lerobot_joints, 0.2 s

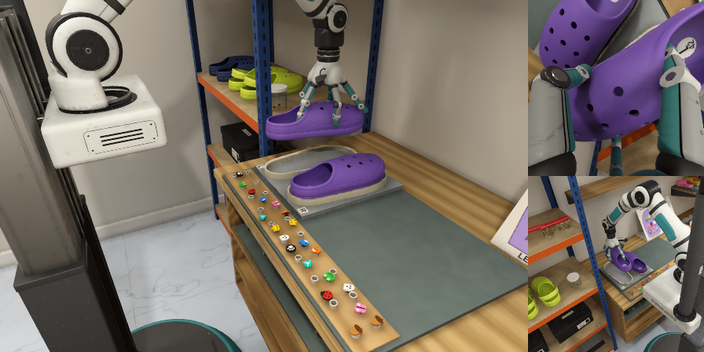R joints -6 40 93 0 48 -75, 632 62 184, -2 -1 -100, 14 99 -1, 110, tips 0 -66 147, 91 -30 145, 37 49 147, -35 50 147, -106 -34 135. Torso joints 824. Base. Camera 84 -767 541, 34 80 -49, 91 -41 -5
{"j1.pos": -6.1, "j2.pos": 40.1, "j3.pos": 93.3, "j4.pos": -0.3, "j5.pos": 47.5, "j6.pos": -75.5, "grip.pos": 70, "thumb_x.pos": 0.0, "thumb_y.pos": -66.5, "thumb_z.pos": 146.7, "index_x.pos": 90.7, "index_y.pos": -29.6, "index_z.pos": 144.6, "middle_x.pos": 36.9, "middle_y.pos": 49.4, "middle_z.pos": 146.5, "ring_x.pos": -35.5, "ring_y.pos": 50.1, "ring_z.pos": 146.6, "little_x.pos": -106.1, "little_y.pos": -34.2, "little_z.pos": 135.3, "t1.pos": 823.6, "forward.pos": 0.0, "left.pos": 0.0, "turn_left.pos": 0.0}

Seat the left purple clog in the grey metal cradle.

{"j1.pos": -8.3, "j2.pos": 44.8, "j3.pos": 92.4, "j4.pos": 0.1, "j5.pos": 43.5, "j6.pos": -79.2, "grip.pos": 61, "thumb_x.pos": 0.0, "thumb_y.pos": -46.7, "thumb_z.pos": 145.1, "index_x.pos": 89.8, "index_y.pos": -29.0, "index_z.pos": 144.5, "middle_x.pos": 27.6, "middle_y.pos": 33.6, "middle_z.pos": 144.6, "ring_x.pos": -29.3, "ring_y.pos": 33.2, "ring_z.pos": 144.6, "little_x.pos": -100.1, "little_y.pos": -32.3, "little_z.pos": 140.2, "t1.pos": 823.5, "forward.pos": 0.0, "left.pos": 0.0, "turn_left.pos": 0.0}
